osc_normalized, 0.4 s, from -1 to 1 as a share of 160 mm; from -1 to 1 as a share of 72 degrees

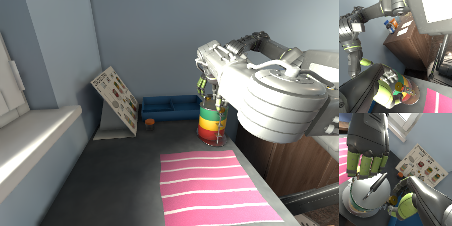R 411 -198 178, 2 1 -100, 92 39 2, 37, tips 15 21 125, 21 73 125, 4 73 125, -13 73 121, -27 75 109. L 368 -57 182, -2 -2 -100, 44 90 -3, 38, tips 15 -21 124, 21 -73 125, 4 -73 125, -13 -74 122, -28 -75 109. Base. Camera 456 565 420, 17 -90 -41, -98 -18 -1

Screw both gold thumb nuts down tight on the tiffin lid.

[-0.004, -0.012, 0.002, 0.002, 0.003, 0.455, 0.22, 0.000, 0.000, 0.000, 0.000, 0.000, 0.000, 0.000, 0.000, 0.000, 0.000, 0.000, 0.000, 0.000, 0.000, 0.000, -0.003, -0.019, -0.007, 0.005, -0.008, 0.462, 0.21, 0.000, 0.000, 0.000, 0.000, 0.000, 0.000, 0.000, 0.000, 0.000, 0.000, 0.000, 0.000, 0.000, 0.000, 0.000, 0.000, 0.000, 0.000]
